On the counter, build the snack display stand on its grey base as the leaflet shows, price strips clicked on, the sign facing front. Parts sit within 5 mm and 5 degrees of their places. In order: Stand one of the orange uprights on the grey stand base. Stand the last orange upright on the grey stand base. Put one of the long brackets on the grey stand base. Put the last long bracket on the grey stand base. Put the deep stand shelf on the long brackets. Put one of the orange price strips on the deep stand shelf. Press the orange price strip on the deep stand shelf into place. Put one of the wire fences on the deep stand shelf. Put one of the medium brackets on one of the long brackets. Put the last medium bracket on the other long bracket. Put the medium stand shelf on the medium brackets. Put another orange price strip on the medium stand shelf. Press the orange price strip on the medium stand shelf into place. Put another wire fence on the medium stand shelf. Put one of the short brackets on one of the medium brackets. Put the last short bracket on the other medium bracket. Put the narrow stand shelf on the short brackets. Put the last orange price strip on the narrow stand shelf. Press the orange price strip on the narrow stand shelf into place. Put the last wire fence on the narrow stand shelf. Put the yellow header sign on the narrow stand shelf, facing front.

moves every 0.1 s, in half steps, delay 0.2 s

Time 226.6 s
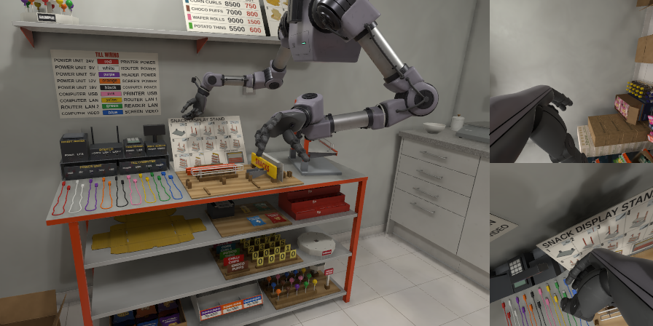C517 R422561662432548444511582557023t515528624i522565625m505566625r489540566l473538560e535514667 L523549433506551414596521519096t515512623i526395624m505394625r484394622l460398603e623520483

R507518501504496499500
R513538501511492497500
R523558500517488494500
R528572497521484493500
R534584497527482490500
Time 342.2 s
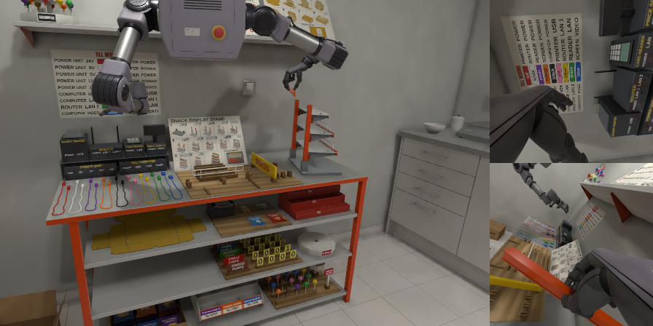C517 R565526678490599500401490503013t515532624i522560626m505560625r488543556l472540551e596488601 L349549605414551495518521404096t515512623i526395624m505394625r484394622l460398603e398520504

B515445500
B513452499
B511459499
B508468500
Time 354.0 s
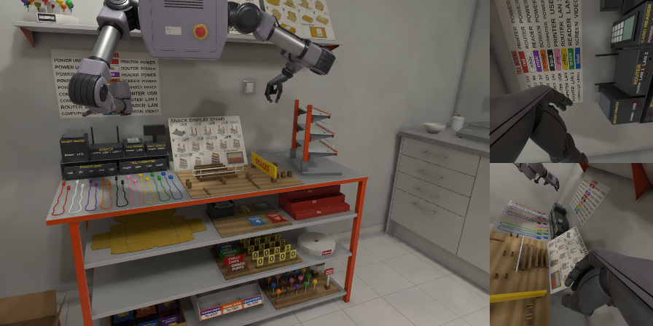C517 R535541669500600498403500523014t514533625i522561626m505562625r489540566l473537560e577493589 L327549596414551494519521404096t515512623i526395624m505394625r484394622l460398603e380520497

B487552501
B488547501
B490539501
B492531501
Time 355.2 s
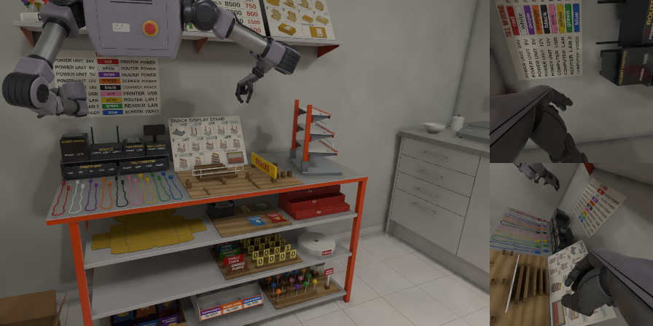C517 R500541656500600498403500523014t514533625i522561626m505562625r489540566l473537560e539493575 L293549582414551494519521404096t515512623i526395624m505394625r484394622l460398603e343520482

R493540501499514499500
R487564501499524499500
R484582499496530499500
R480596491496534499500
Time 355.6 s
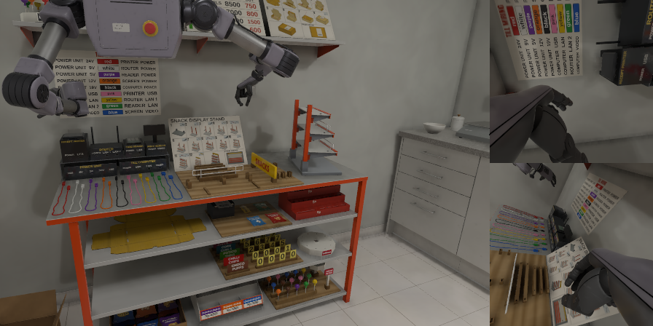C517 R499547656500600497404501529014t514533625i522561626m505562625r489540566l473537560e538496574 L293549582414551494520521404096t515512623i526395624m505394625r484394622l460398603e343520482

R476602487499536499500
R470608479500538497500
R468602473500538497500
R463600466499540496500
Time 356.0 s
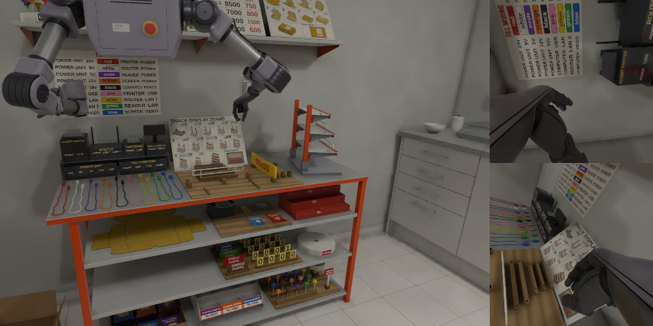C517 R495567654500600495414503552014t514533625i522561626m505562625r489540566l473537560e530511568 L293549582414551494520521404096t515512623i526395624m505394625r484394622l460398603e343520482

R463596460499540496500
R462588453500538497500
R459584448500540497500
R458576443500540494500
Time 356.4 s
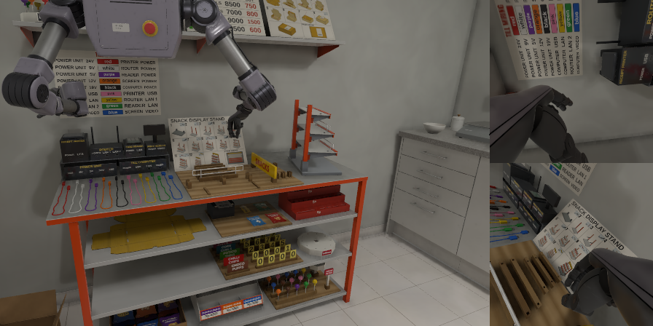C517 R488587647500600493432505573014t514533625i522561626m505562625r489540566l473537560e516526556 L293549582414551494520521404096t515512623i526395624m505394625r484394622l460398603e343520482

R456566442500538494500
R456556439500538494500
R458548441499538496500
R460538449499534496500
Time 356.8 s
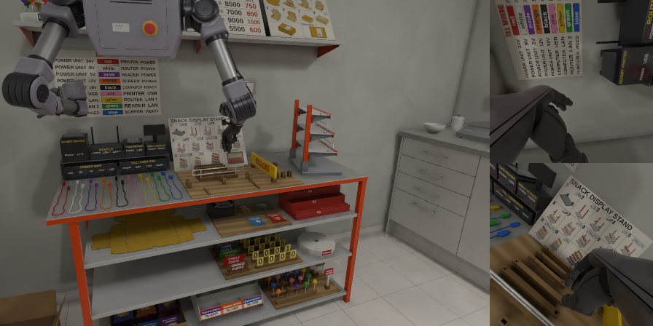C517 R479602635501600493456507589014t515533625i522561626m505562625r489540566l473537560e497535540 L293549582414551494520521404096t515512623i526395624m505394625r484394622l460398603e343520482

R466528458499528496500
R473522467500522497500
R482518476500516497500
R492510489
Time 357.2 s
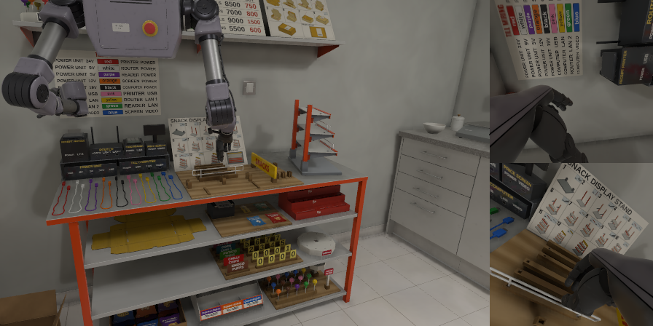C517 R472609625501600492478508597014t515533625i522561626m505562625r489540566l473537560e478538529 L293549582414551494520521404096t515512623i526395624m505394625r484394622l460398603e343520482

hold
R500500500500500500500
R500500500
hold
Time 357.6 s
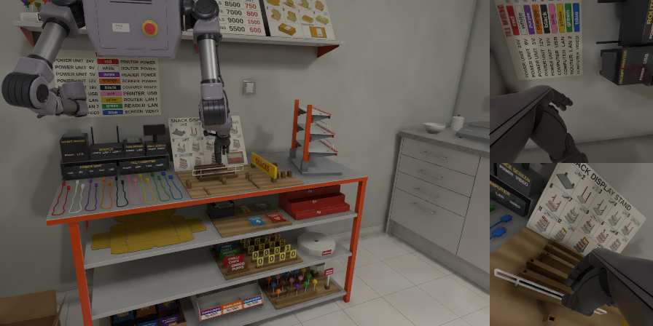C517 R470611622502600492483508598014t515533625i522561626m505562625r489540566l473537560e473538526 L293549582414551494520521404096t515512623i526395624m505394625r484394622l460398603e343520482

hold
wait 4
R503500500
hold
hold
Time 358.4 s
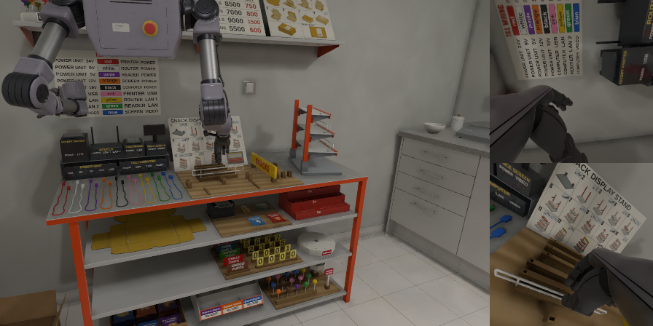C517 R470611622502600492483508598014t515533625i522561626m505562625r489540566l473537560e473538526 L293549582414551494519521404096t515512623i526395624m505394625r484394622l460398603e343520482

hold
R497514500503502500500
R497528500
R497536500503500500500
